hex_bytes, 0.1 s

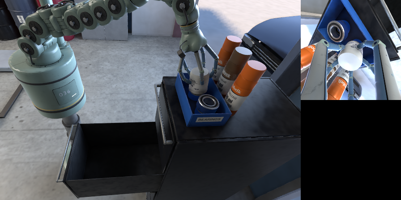R 233 404 533, 41 91 -9, -3 11 99, 69, tips 0 -40 191, 40 -13 191, 24 33 191, -24 33 191, -39 -13 191. Camera 1163, 6 72 69, 100 -8 0

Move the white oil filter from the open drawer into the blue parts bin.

800800800800800800B48800800800800800800800800800800800800800800800
